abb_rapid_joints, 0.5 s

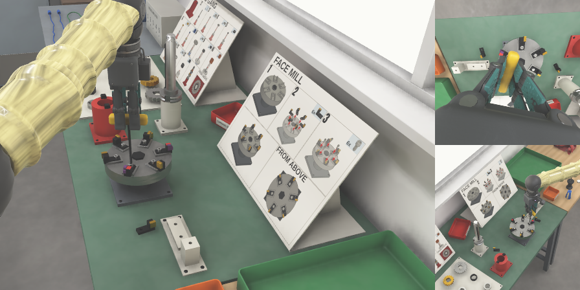R joints 117 33 80 94 112 94 -99, 750 -75 216, 0 -1 -100, 36 93 0, 17. Torso joints 475. Camera 570 -916 700, 35 76 -54, 92 -39 5
MoveAbsJ [116.8,32.5,80.3,93.9,112.3,93.8,-99.0], vmax, fine, tool0;
g_MoveTo 16.7;
Set_torso [475.1];

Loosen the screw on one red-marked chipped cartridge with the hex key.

MoveAbsJ [122.2,31.5,72.6,94.0,117.0,88.8,-41.1], vmax, fine, tool0;
g_MoveTo 0.0;
